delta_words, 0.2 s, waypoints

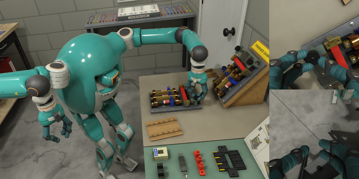R -344 599 565, 0 100 0, 63 0 78, 17, tips 0 -17 145, 12 16 146, -12 16 147. L 230 697 859, 0 100 1, -86 -1 51, 10, tips 0 14 143, 12 -18 146, -12 -8 143. Base. Camera 772, -6 59 81, 99 11 0

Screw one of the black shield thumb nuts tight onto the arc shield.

R near 1 close 1t500501500i500499500m500499500 L left 2 up 2 near 3 cw 29 close 10t500460471i500540477m500521488
